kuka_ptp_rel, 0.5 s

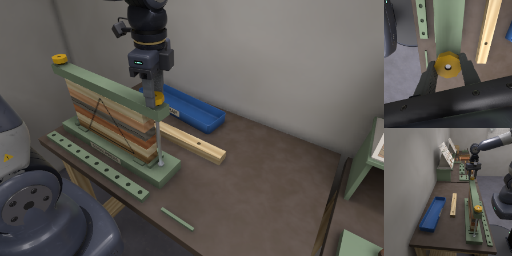R joints 3 5 103 0 73 -112, 372 -14 1066, 0 0 -100, 94 33 0, 38. Torso joints 499. Base. Camera 26 -363 1363, 64 45 -62, 58 -81 2

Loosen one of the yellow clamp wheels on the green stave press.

PTP_REL {A1 -0.08, A2 -0.22, A3 0.17, A4 -0.18, A5 -0.16, A6 -49.34}
GRIP(0.0)
